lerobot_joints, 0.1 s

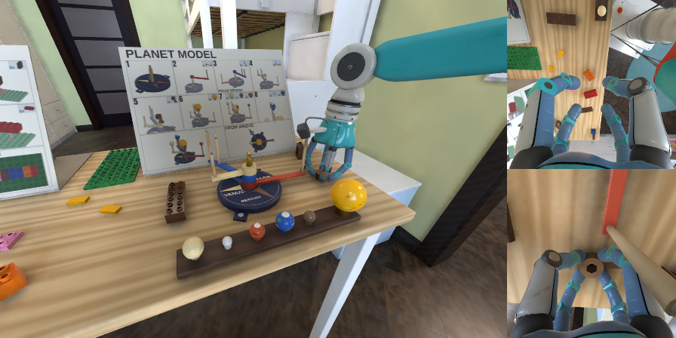R joints 71 38 -72 77 82 -78 71, 528 -161 15, -2 8 -100, 95 -32 -5, 26, tips 0 -20 124, 20 0 124, 0 20 124, -20 0 124. L joints 106 72 -65 129 -58 94 -31, 310 205 315, -1 0 -100, -41 -91 0, 42, tips 0 27 123, 27 0 123, 0 -28 123, -28 0 123. Torso joints 367. Base. Head 0 31. Camera 168 0 241, 86 0 -51, 0 -100 0
{"right_j1.pos": 71.4, "right_j2.pos": 37.9, "right_j3.pos": -72.2, "right_j4.pos": 76.6, "right_j5.pos": 82.4, "right_j6.pos": -77.8, "right_j7.pos": 70.6, "right_grip.pos": 21, "right_thumb_x.pos": 0.0, "right_thumb_y.pos": -19.9, "right_thumb_z.pos": 123.7, "right_index_x.pos": 19.9, "right_index_y.pos": 0.0, "right_index_z.pos": 123.8, "right_middle_x.pos": 0.0, "right_middle_y.pos": 20.0, "right_middle_z.pos": 124.2, "right_ring_x.pos": -19.6, "right_ring_y.pos": 0.0, "right_ring_z.pos": 124.0, "left_j1.pos": 105.9, "left_j2.pos": 72.3, "left_j3.pos": -65.3, "left_j4.pos": 128.8, "left_j5.pos": -57.8, "left_j6.pos": 94.4, "left_j7.pos": -31.3, "left_grip.pos": 33, "left_thumb_x.pos": 0.0, "left_thumb_y.pos": 27.4, "left_thumb_z.pos": 123.3, "left_index_x.pos": 27.3, "left_index_y.pos": 0.0, "left_index_z.pos": 122.8, "left_middle_x.pos": 0.0, "left_middle_y.pos": -28.0, "left_middle_z.pos": 123.1, "left_ring_x.pos": -27.5, "left_ring_y.pos": 0.0, "left_ring_z.pos": 122.9, "t1.pos": 366.7, "forward.pos": 0.0, "left.pos": 0.0, "turn_left.pos": 0.0, "pan.pos": -0.1, "tilt.pos": 30.8}

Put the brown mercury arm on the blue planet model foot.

{"right_j1.pos": 71.4, "right_j2.pos": 37.9, "right_j3.pos": -72.3, "right_j4.pos": 76.6, "right_j5.pos": 82.4, "right_j6.pos": -77.8, "right_j7.pos": 70.6, "right_grip.pos": 7, "right_thumb_x.pos": 0.0, "right_thumb_y.pos": -9.2, "right_thumb_z.pos": 118.2, "right_index_x.pos": 5.5, "right_index_y.pos": 0.0, "right_index_z.pos": 116.3, "right_middle_x.pos": 0.0, "right_middle_y.pos": 3.3, "right_middle_z.pos": 115.6, "right_ring_x.pos": -5.1, "right_ring_y.pos": 0.0, "right_ring_z.pos": 116.4, "left_j1.pos": 106.0, "left_j2.pos": 72.3, "left_j3.pos": -65.3, "left_j4.pos": 128.8, "left_j5.pos": -57.7, "left_j6.pos": 94.4, "left_j7.pos": -31.3, "left_grip.pos": 34, "left_thumb_x.pos": 0.0, "left_thumb_y.pos": 27.1, "left_thumb_z.pos": 123.2, "left_index_x.pos": 27.9, "left_index_y.pos": 0.0, "left_index_z.pos": 122.7, "left_middle_x.pos": 0.0, "left_middle_y.pos": -28.0, "left_middle_z.pos": 123.1, "left_ring_x.pos": -27.6, "left_ring_y.pos": 0.0, "left_ring_z.pos": 122.9, "t1.pos": 366.7, "forward.pos": 0.0, "left.pos": 0.0, "turn_left.pos": 0.0, "pan.pos": 0.0, "tilt.pos": 30.8}
